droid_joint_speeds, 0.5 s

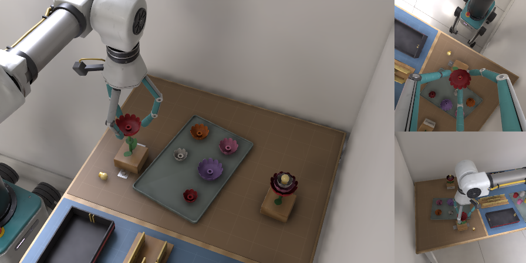R joints 141 13 -92 108 126 -84 -1, 487 108 933, -4 1 -100, -7 100 1, 53, tips 0 -33 199, 28 16 200, -29 16 200. Torso joints 144. Camera 923 -502 1787, -26 59 -76, 90 44 3

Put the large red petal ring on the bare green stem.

[-0.02, 0.01, -0.02, 0.02, -0.03, 0.02, 0.01, 0.71, 0.000, 0.000, 0.000, 0.000, 0.000, 0.000, 0.000, 0.000, 0.000, 0.000]
